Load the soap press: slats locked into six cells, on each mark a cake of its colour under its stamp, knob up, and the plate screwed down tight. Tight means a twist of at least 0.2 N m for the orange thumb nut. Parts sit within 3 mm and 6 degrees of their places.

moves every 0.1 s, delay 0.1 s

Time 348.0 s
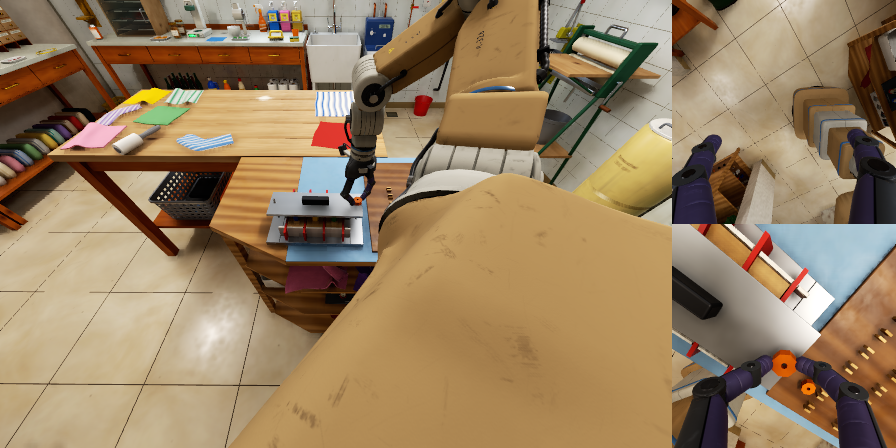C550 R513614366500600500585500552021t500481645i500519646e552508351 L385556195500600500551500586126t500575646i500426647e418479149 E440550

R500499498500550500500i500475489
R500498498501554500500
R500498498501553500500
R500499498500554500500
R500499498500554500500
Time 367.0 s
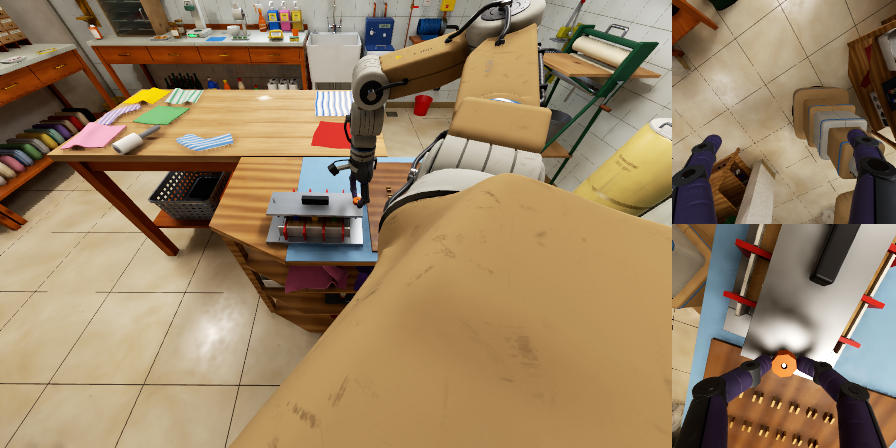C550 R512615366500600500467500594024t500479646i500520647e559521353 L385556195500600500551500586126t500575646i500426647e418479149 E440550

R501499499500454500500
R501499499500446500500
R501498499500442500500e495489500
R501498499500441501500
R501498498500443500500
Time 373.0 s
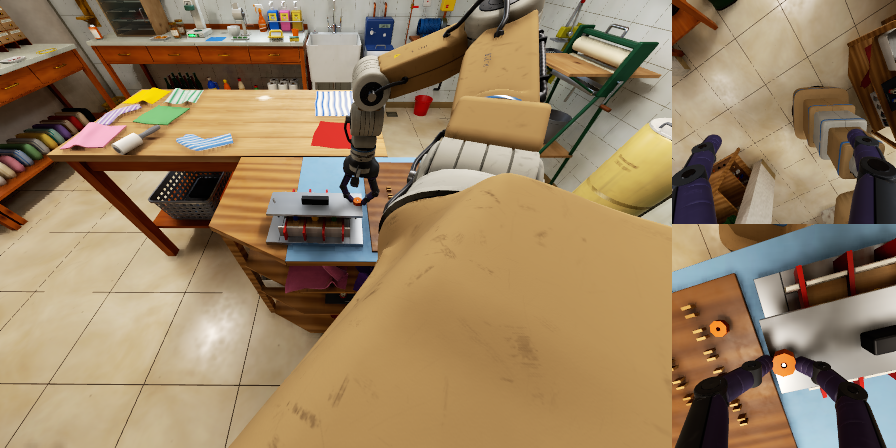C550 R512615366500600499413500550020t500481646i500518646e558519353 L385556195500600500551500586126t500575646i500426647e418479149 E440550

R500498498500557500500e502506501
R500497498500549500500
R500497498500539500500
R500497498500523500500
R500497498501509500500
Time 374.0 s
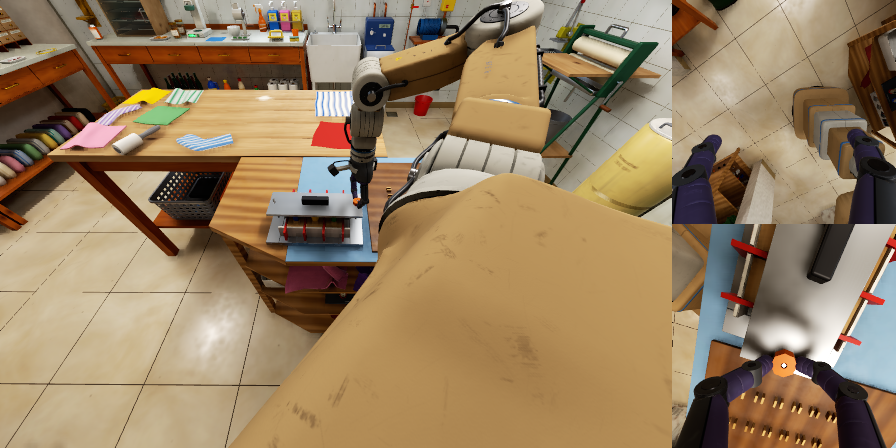C550 R513615366499600500473500596020t500481646i500518646e559522353 L385556195500600500551500586126t500575646i500426647e418479149 E440550

R500498498500481500500t500497500i500503500
R500498499500472500500t500495500i500505500
R501498499500465500500t500494500i500505500
R502499498500456500500t500495500
R501499498500448500500t500498500e495491500
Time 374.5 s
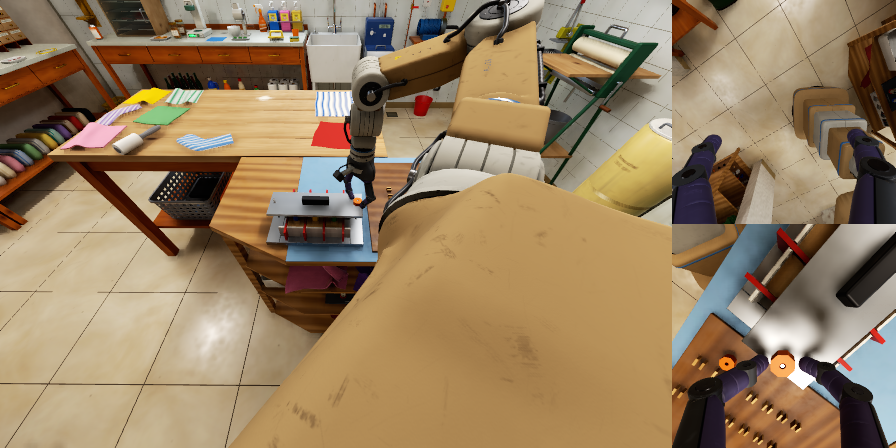C550 R512615366500600500433500575032t500475646i500524647e559521353 L385556195500600500551500586126t500575646i500426647e418479149 E440550

R501498499500444500500
R501498499500444500500t500501500
R501498499500444500500
R501498498500444500500
R501498498500443500500
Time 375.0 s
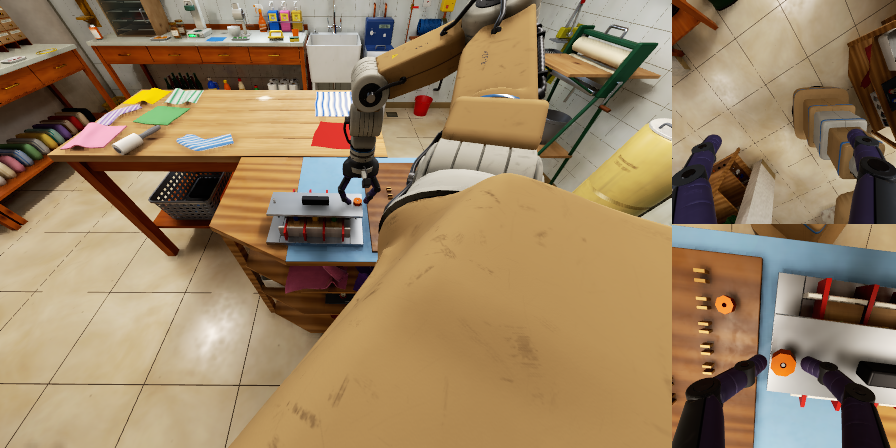C550 R513615366500600499401500485034t500474646i500525647e556517353 L385556195500600500551500586126t500575646i500426647e418479149 E440550

R501498498500443500500e493490499
R501499498500443500500
R500498499500444500500
R501498499500451501500
R501498499500460501500
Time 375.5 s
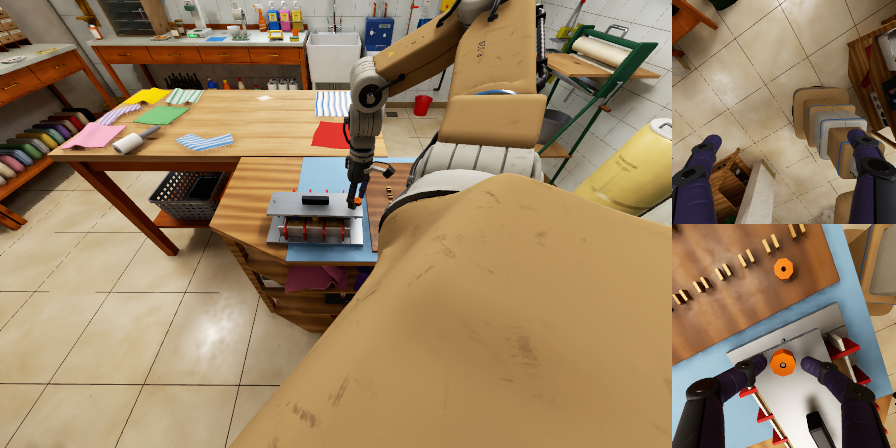C550 R512615366501600500459500409034t500474646i500525647e554512353 L385556195500600500551500586126t500575646i500426647e418479149 E440550

R501498498500477500500
hold
R500498499500498500500
hold
hold
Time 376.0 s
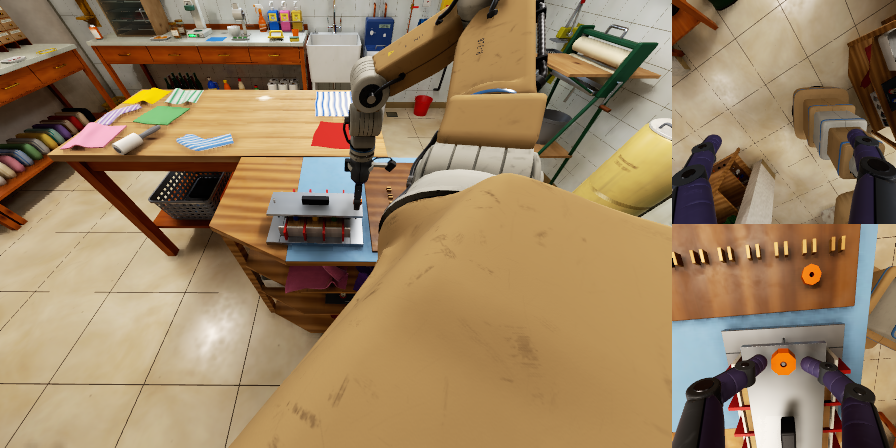C550 R512615366501600499487500401034t500474646i500525647e553511352 L385556195500600500551500586126t500575646i500426647e418479149 E440550

R501498498501502500500t500505500i500494500
R501498498501505500500
R501498499500512500500t500505500
R501499499500519500500t500505500i500494500
R501499499500527500500t500499500i500494500
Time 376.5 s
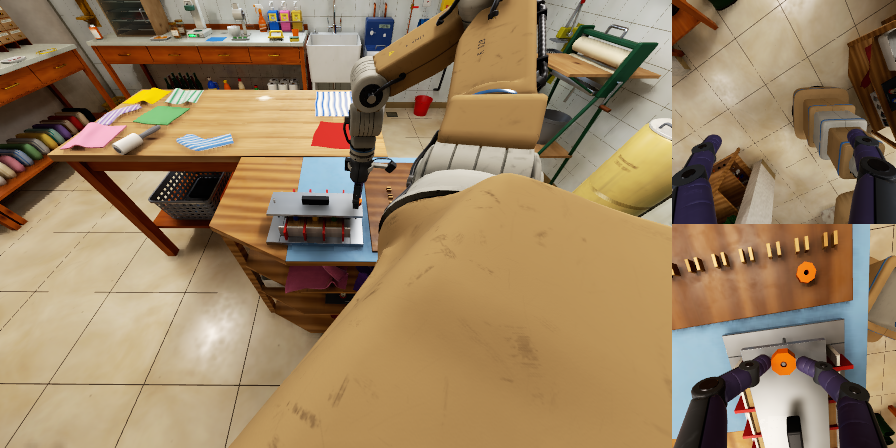C550 R513615366501600500475500403025t500479646i500520647e553511352 L385556195500600500551500586126t500575646i500426647e418479149 E440550

R501499498500534500500t500503499i500494498e500503501
R501499498500544500500t500510496i500485494
R501498499500551500500t500518493i500477489
R501498499500557500500t500519492i500476488
R501498499500557500500i500475489
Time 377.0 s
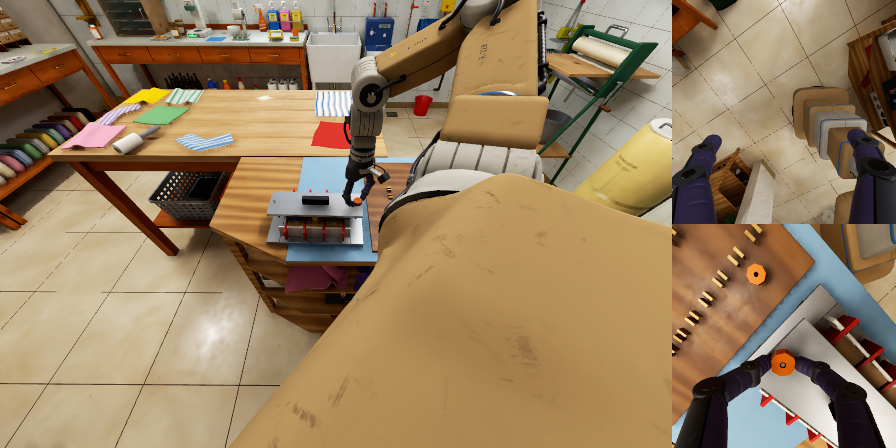C550 R513615366500600499417500445020t500480646i500518646e555514353 L385556195500600500551500586126t500575646i500426647e418479149 E440550

R501498498500557500500t500518493
R500498498500556500500
R500498498500556500500e502506501
R500498498500555500500
R500498498500548500500
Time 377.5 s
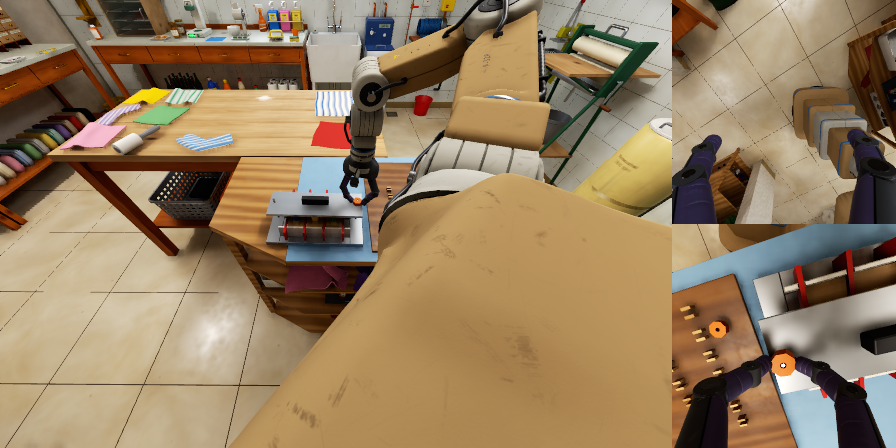C550 R512615366500600499409500541020t500481646i500517646e557518353 L385556195500600500551500586126t500575646i500426647e418479149 E440550

R500498498500540500500
R500498498500523500500
hold
R500498498500501500500
hold
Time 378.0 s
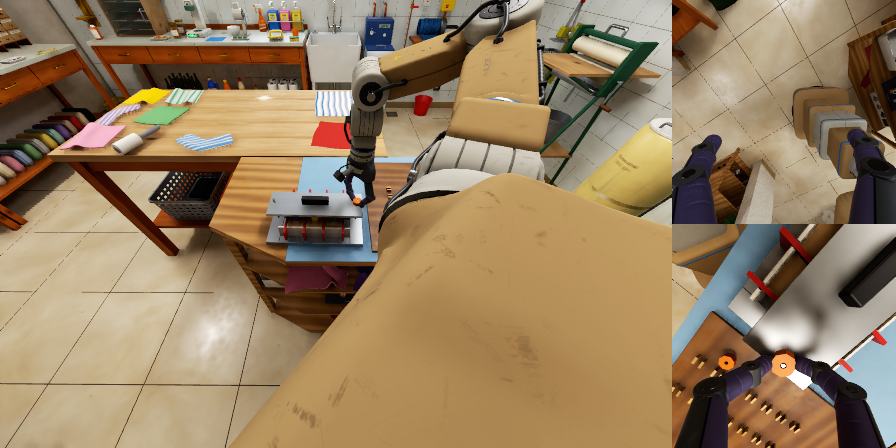C550 R512615366500600499438500578020t500481646i500518646e558521353 L385556195500600500551500586126t500575646i500426647e418479149 E440550

Rt500513495i500481492
Rt500505499i500493498
Rt500499500i500501500
Rt500497500i500503500
Rt500495500i500505500
R501498498t500493500i500508500
Rt500495500i500506500
Rt500498500
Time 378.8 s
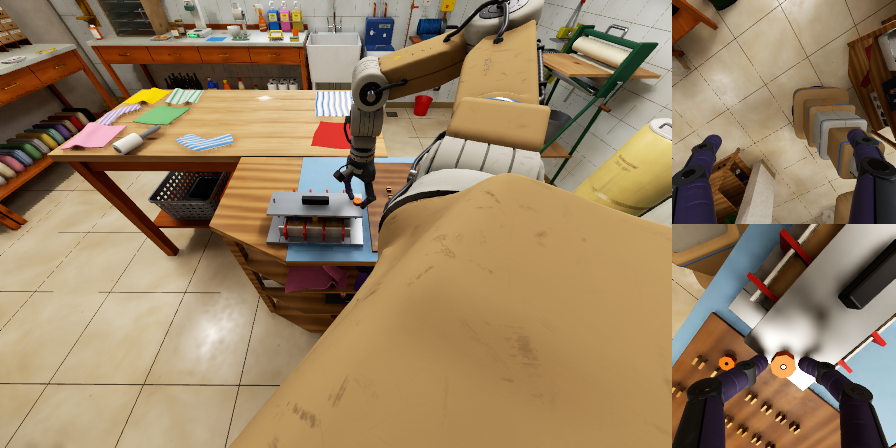C550 R512615366500600499438500578034t500474646i500524647e559521353 L385556195500600500551500586126t500575646i500426647e418479149 E440550

R501497499i500501500
R501492499t500501500
R503487499501499500500
R509482498501492500500
R517480498500483500500
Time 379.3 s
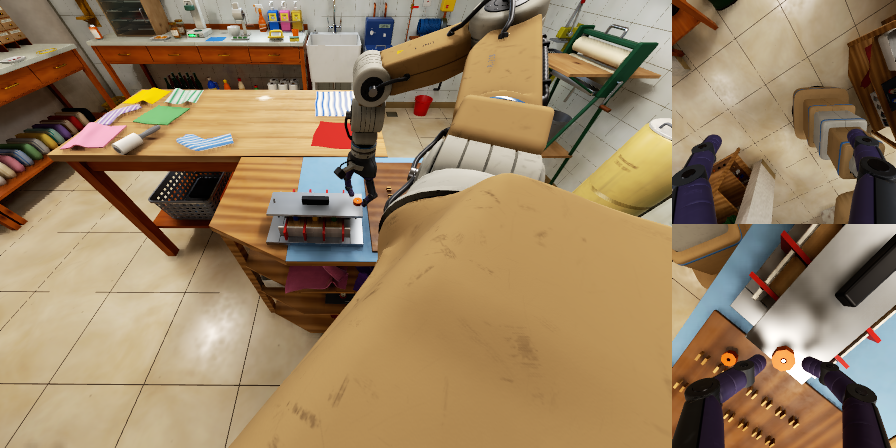C550 R513612366500600500436500577036t500473646i500526647e559519353 L385556195500600500551500586126t500575646i500426647e418479149 E440550

R525484500500474500500
R530491500500469500500
R532495500500467500500
R532497500500466500500
R532498500500466499500
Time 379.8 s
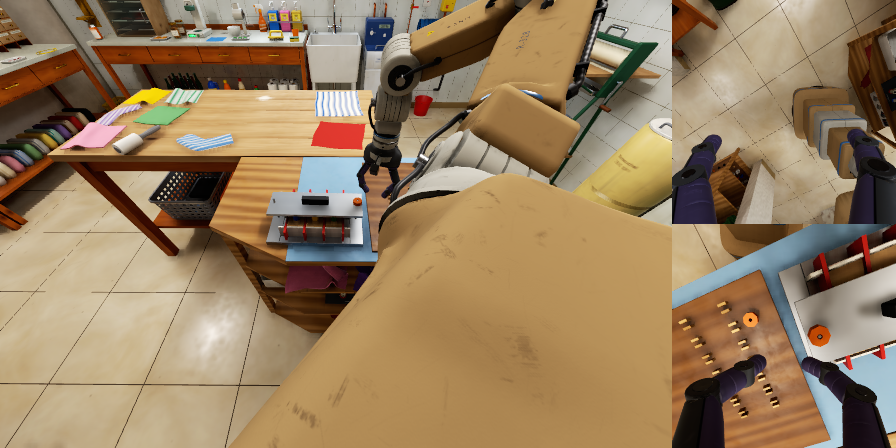C550 R528607367499600500405499532036t500473646i500526647e567506343 L385556195500600500551500586126t500575646i500426647e418479149 E440550

R532498499500466499500
R532498497500466500500
R531498494500466500500
R531498491500466500500
R531498489500466499500
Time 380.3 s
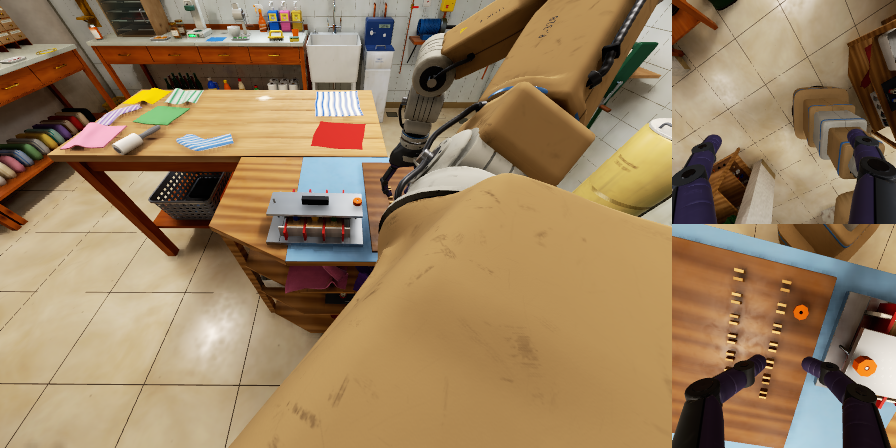C550 R543607366500600499403500477036t500473646i500526647e571501336 L385556195500600500551500586126t500575646i500426647e418479149 E440550

R530499487500466499500
R531499485500465500500
R530498485500467500500
R530498485500467500500
R527498486500469500500
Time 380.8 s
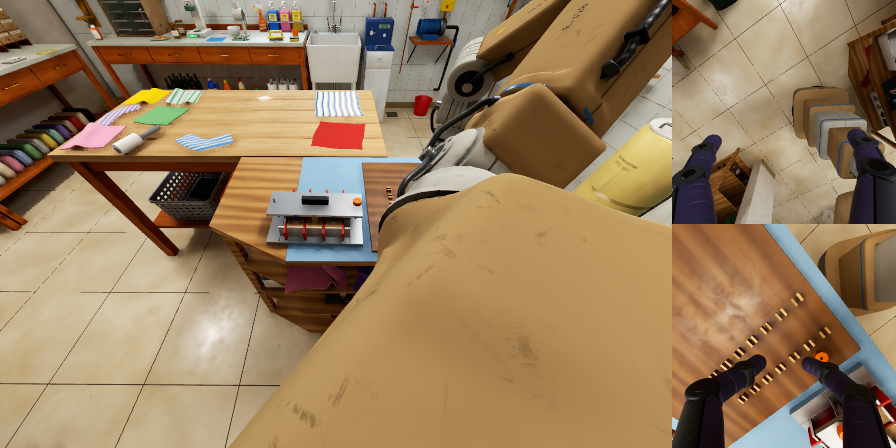C550 R558607359500600500433500426036t500473646i500526647e575495327 L385556195500600500551500586126t500575646i500426647e417479149 E440550

R524498488500473500500
R518498491500480499500
R511499494500487499500
R506499496
hold
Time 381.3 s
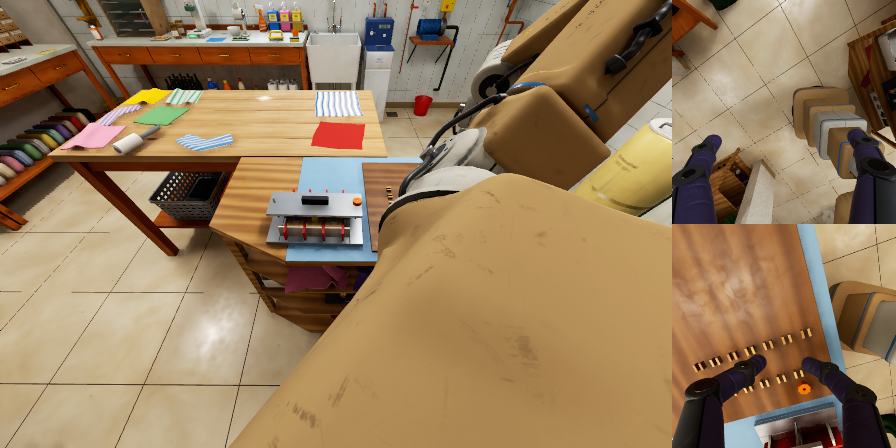C550 R567607355501600499464500407036t500474646i500526647e577492321 L384556195500600500551500586126t500575646i500426647e417479150 E440550

hold
hold
B503502500
B511507500
B522514500
B532520500
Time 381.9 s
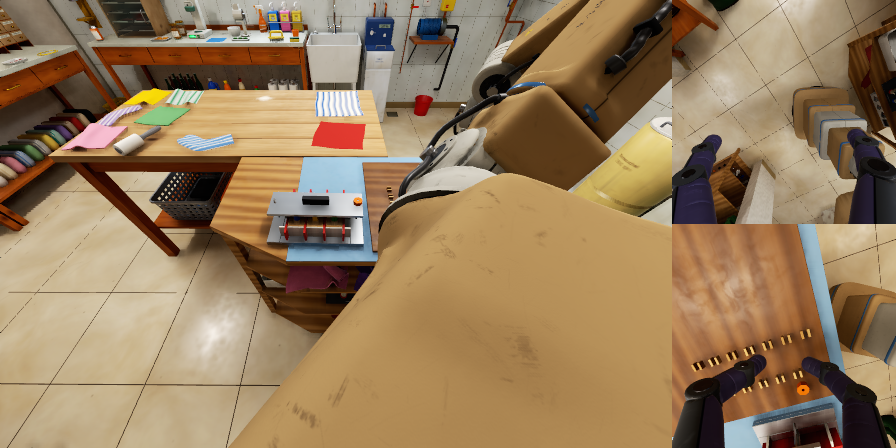C550 R567607355501600499464500407036t500473646i500526647e575492321 L384555195500600500551500586126t500575646i500426647e416479149 E440550

B539524500
B541526500
B539525500
B534522500
B524515500
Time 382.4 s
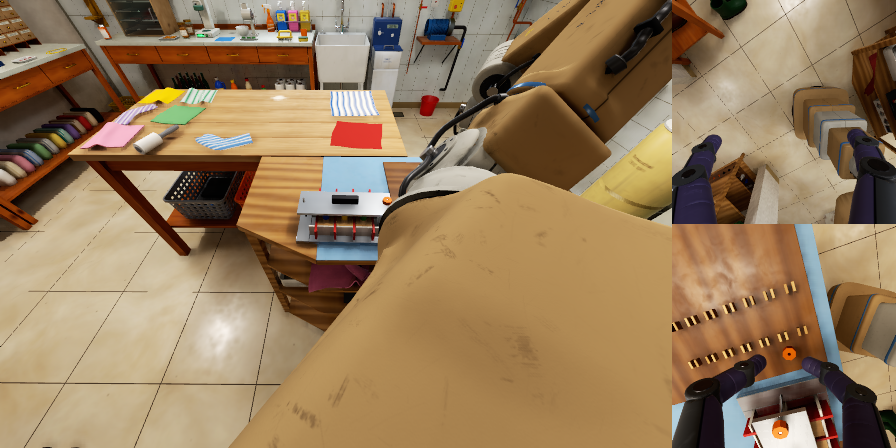C550 R568607355501600499464500407036t500474646i500526647e578492321 L385556195500600500551500586126t500575646i500426647e418479149 E440550

B513508500
hold
hold
hold
hold
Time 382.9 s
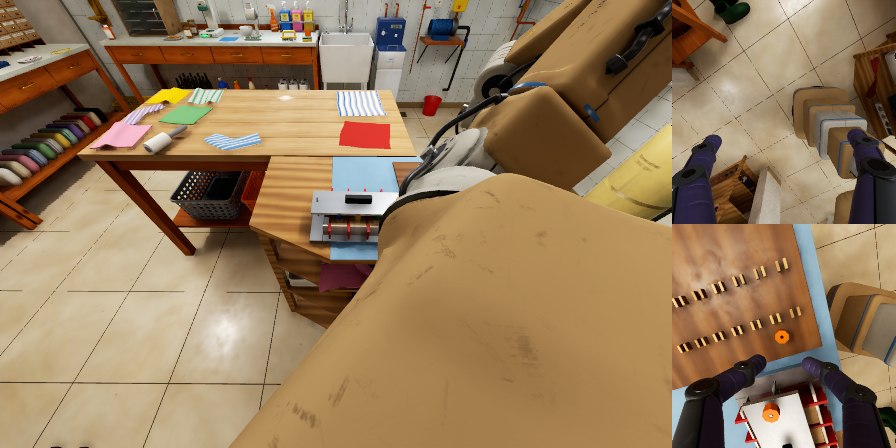C550 R568607354501600500464500407036t500473646i500526647e577492321 L385556195500600500551500586126t500575646i500426647e418479149 E440550

hold
hold
hold
hold
hold
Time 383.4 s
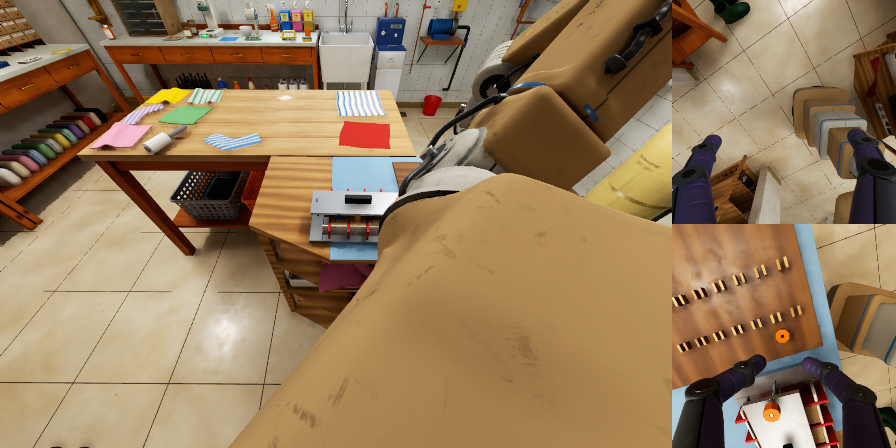C550 R568607355501600499464500407036t500473646i500526647e577492321 L385556195500600500551500586126t500575646i500426647e418479149 E440550

hold
R500505499
R500513500
R500524500500499501500
R499531501501498501500
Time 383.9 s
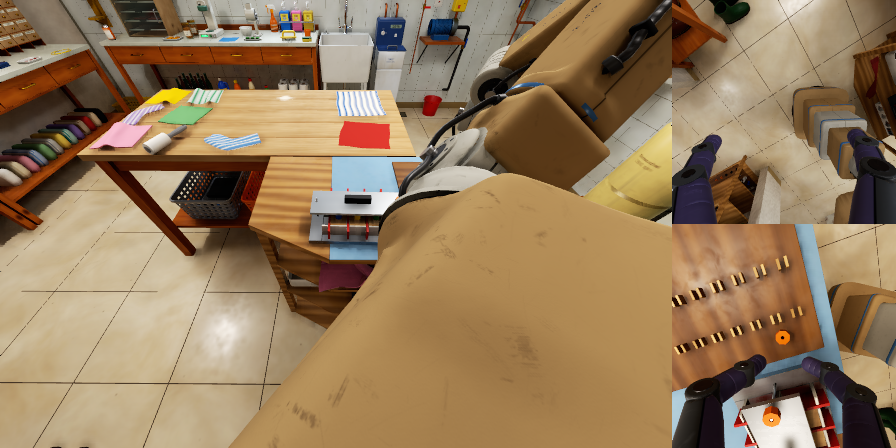C550 R568609355501600499464500407036t500473646i500526647e577494323 L385556195500600500551500586126t500575646i500426647e417479150 E440550

R500533500
R500532499
R500531499
R500527499
R500521499
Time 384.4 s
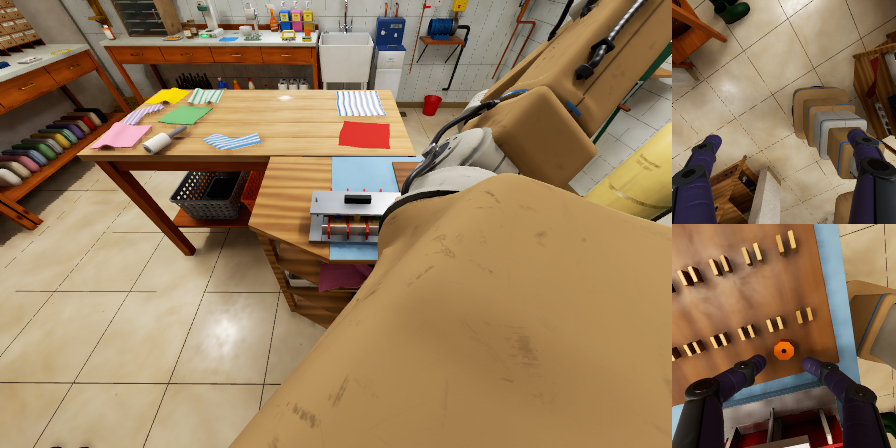C550 R567627355500600500466499406036t500474646i500526647e579507332 L385556195500600500551500586126t500575646i500426647e417479149 E440550

R500513499
R501506498
R501501498
hold
hold
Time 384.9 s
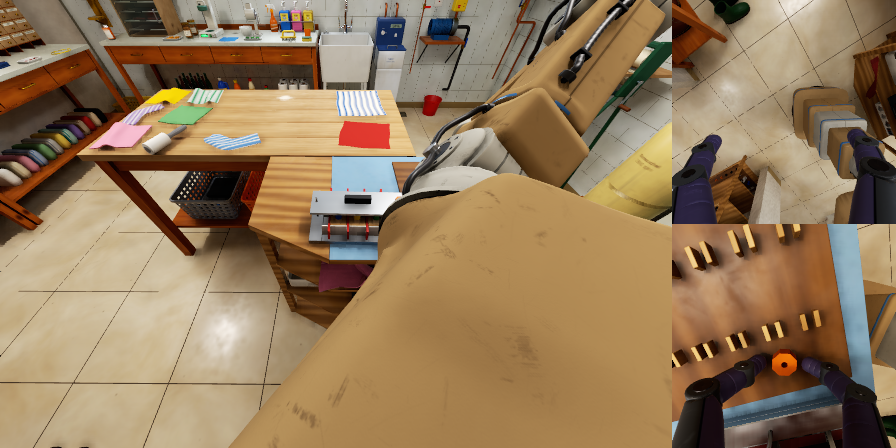C550 R567634355500600500466500406036t500474646i500526647e579512336 L385556195500600500551500586126t500575646i500426647e417479149 E440550

Rt500505500i500495500
hold
Rt500505500i500495500
Rt500505500i500495500
Rt500505500i500495500
Rt500502500i500495500
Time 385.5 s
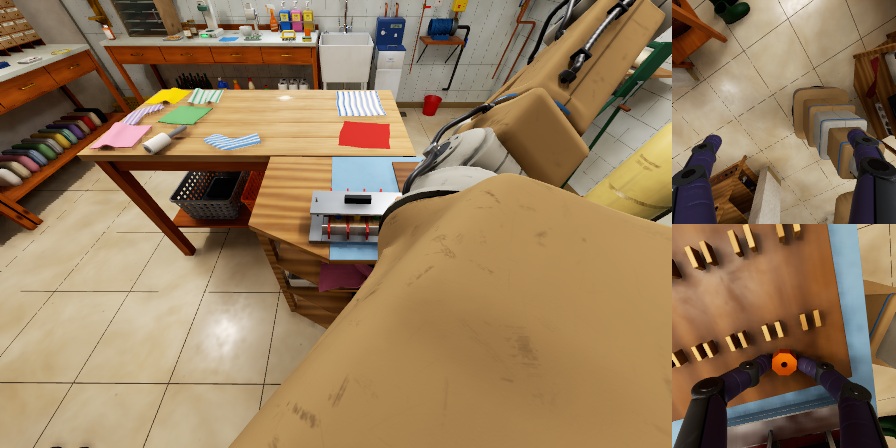C550 R567634355500600500466500406025t500479646i500521647e579512336 L385556195500600500551500586126t500575646i500426647e417479149 E440550

R500495499t500503499i500495498
R500489499t500507497i500489496
R500479499500499500500t500511495i500484493
R499467499t500511496
R497457500500497500500t500511496i500484494
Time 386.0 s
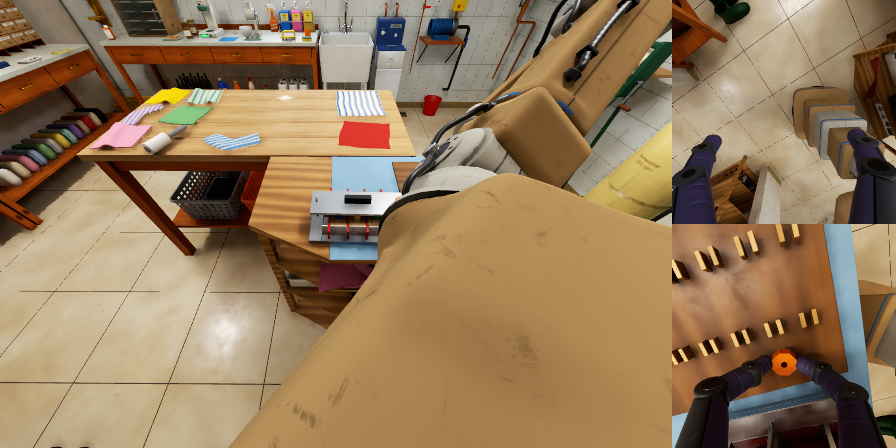C550 R567630355500600500466500406021t500481646i500519646e579509334 L385556195500600500551500586126t500575646i500426647e417479149 E440550

R495453501500495500500
R490453503500490500500
R484455506500483500500
R476464510499475501500
R469479512499469501500
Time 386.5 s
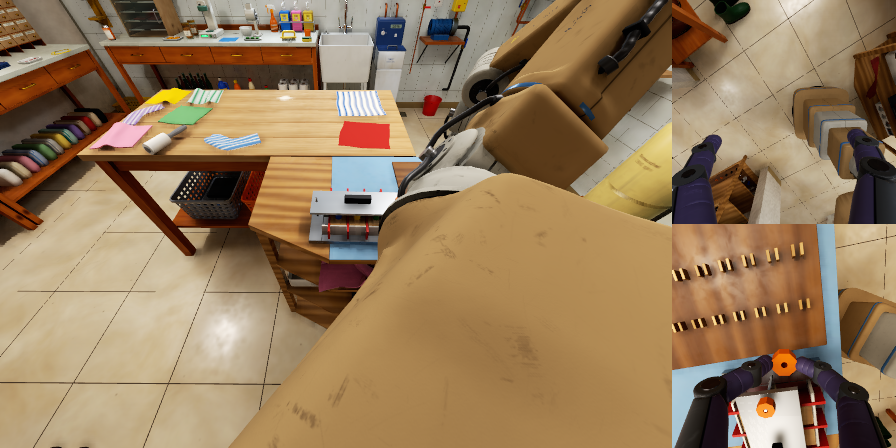C550 R563607358501600501481501402021t500481646i500519646e575493324 L384556195500600500551500586126t500575646i500426647e417479150 E440550

R465491513499466500500
R463497511500465500500
R463498508500465501500
R461499506500464501500
R462498504500465501500
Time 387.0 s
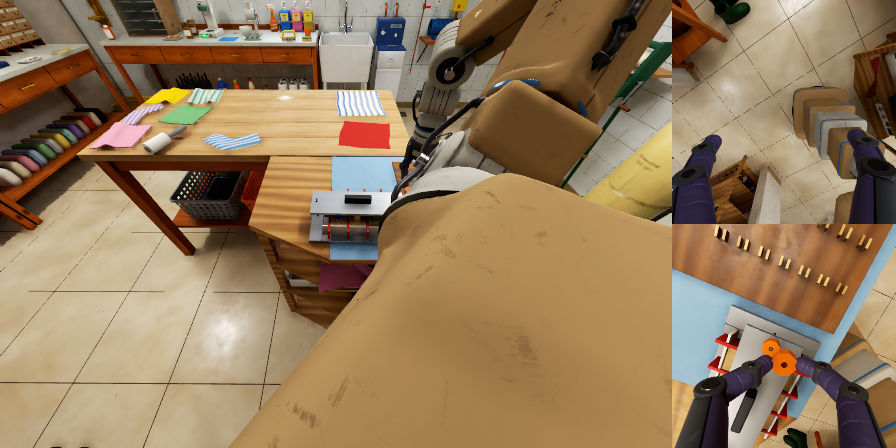C550 R545602364501600500539499408021t500481646i500519646e566491331 L385556195500600500551500586126t500575646i500426647e418479149 E440550

R461499501500465501500
R460498500501465501500
R462499500501465500500
R463498500500465500500
R462499499500465501500
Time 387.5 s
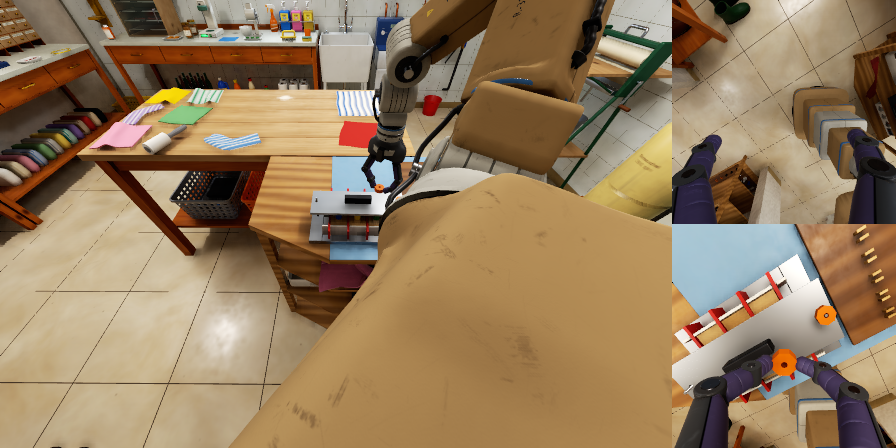C550 R523602366501600500589499455021t500481646i500519646e553493341 L385556195500600500551500586126t500575646i500426647e418479149 E440550

R463498499500465501500
R464498500500465501500
R464498500500465501500
R463499501500465501500
R463498502500465500500e471506508
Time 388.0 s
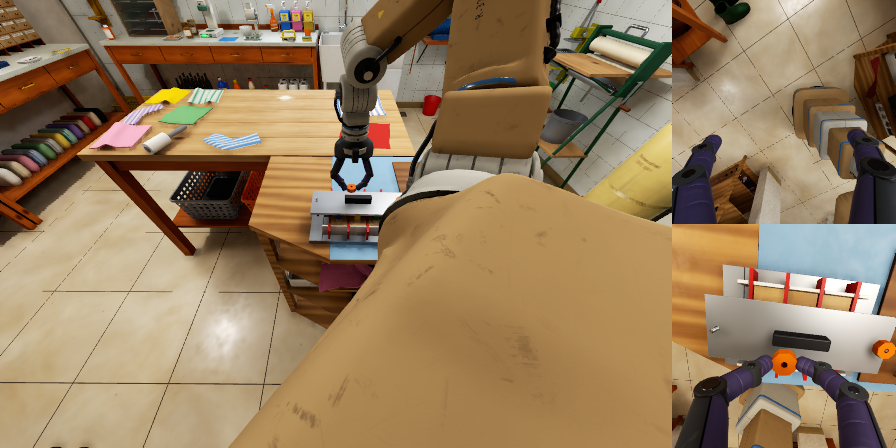C550 R505602366500600500599500510021t500481646i500519646e541493345 L385556195500600500551500586126t500575646i500426647e418479149 E440550

R463498504500465501500e474510509
R465498504500466501500e475510508
R468499504501469501500e476510507
R473499503501475501500e481511506
R483498502500483501500e488508504
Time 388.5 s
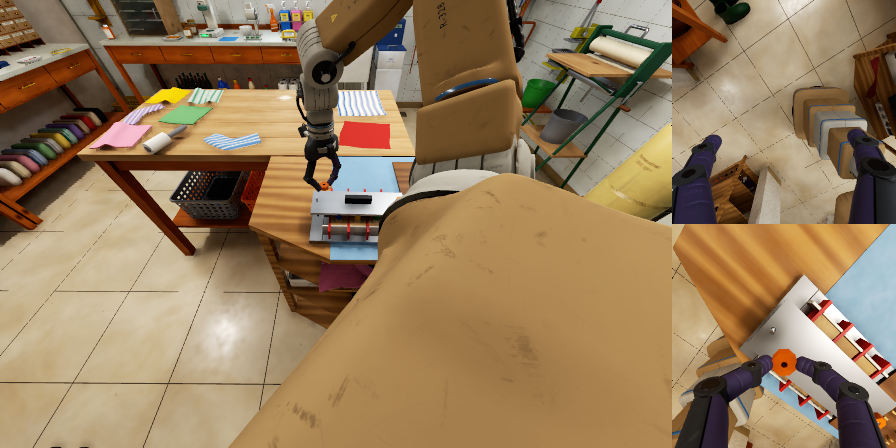C550 R487602369500600500575500566021t500481646i500519646e527497349 L385556195500600500551500586126t500575646i500426647e418479149 E440550

R491498500500490501500e492504502
R497498499e495502501
hold
hold
hold
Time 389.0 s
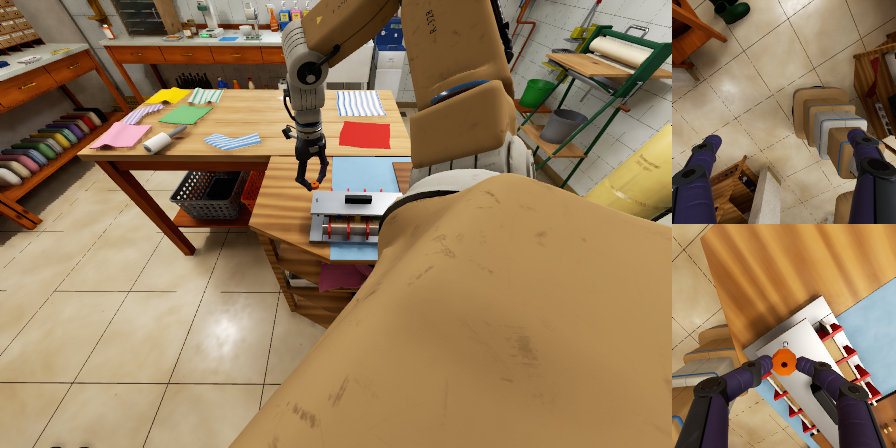C550 R482602369500600500563500577021t500481646i500519646e524499350 L385556195500600500551500586126t500575646i500426647e418479149 E440550

R501503499
R502507499
R503512499
R503514499
R502513499
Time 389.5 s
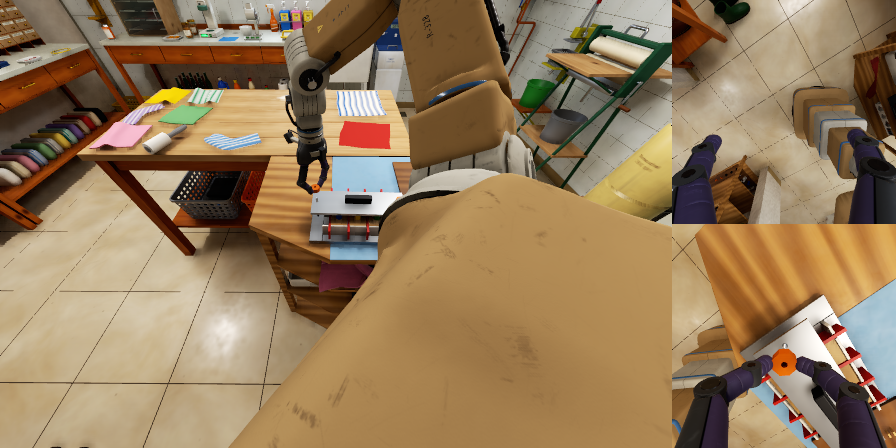C550 R482607369500600500564500577021t500481646i500519646e523501352 L385556195500600500551500586126t500575646i500426647e418479149 E440550

R502510499
hold
R501501499
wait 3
R501500498
R501501498
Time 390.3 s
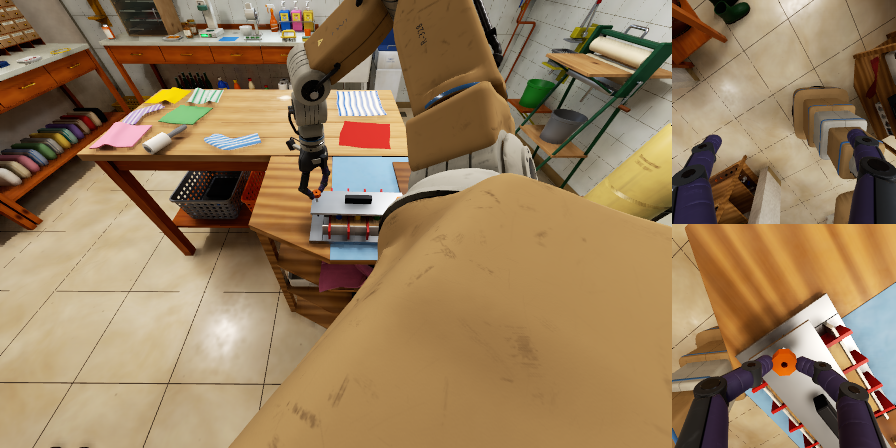C550 R482610370500600500564500577021t500481646i500519646e523503353 L385556195500600500551500586126t500575646i500426647e418479149 E440550

R501503499
R500504499
R500504499
R501503499
R501503499
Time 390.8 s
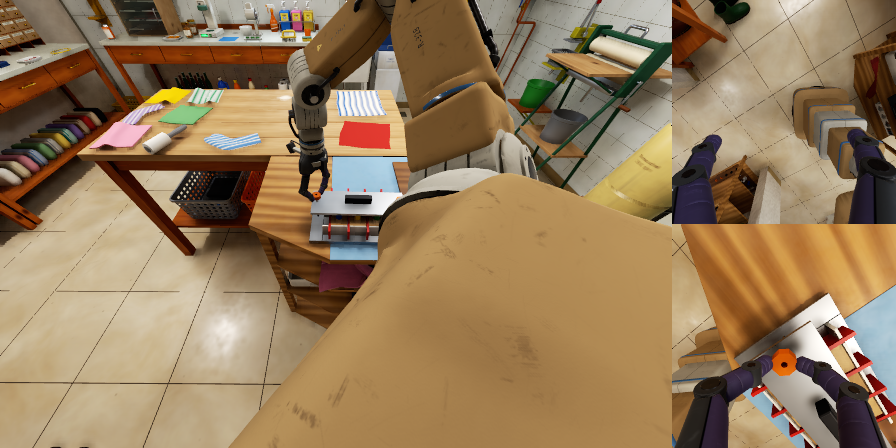C550 R482612369500600500564500577021t500481646i500519646e522504353 L385556195500600500551500586126t500575646i500426647e418479149 E440550

R501504499
R501503499
R501502499
R501501499
R501498499
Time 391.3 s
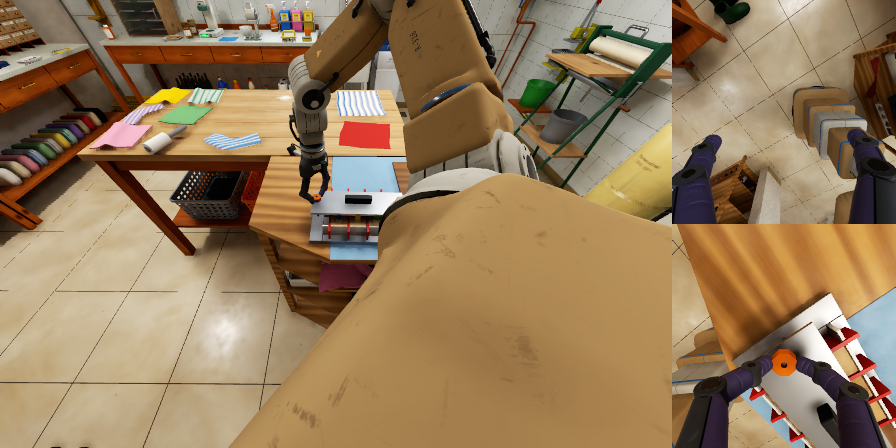C550 R482614369500600500564500577021t500481646i500519646e521506354 L385556195500600500551500586126t500575646i500426647e418479149 E440550

hold
hold
hold
hold
hold
R500499499500514500500
